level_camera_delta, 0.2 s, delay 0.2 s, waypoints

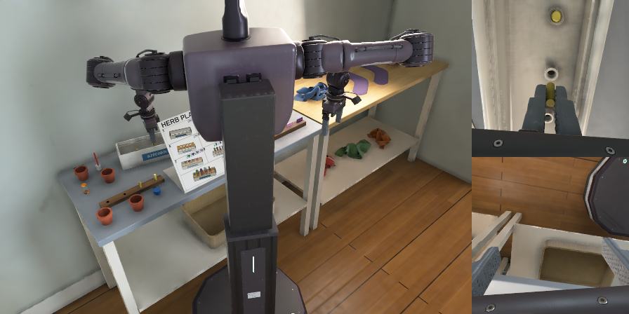R 353 788 1259, 0 100 0, -62 0 -79, 110. L -417 909 1392, 0 100 -1, -39 1 92, 9. Base. Camera 985, -2 59 81, 100 4 0

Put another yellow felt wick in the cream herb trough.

R499500499500500500500 L499507499501499500498 B500500500
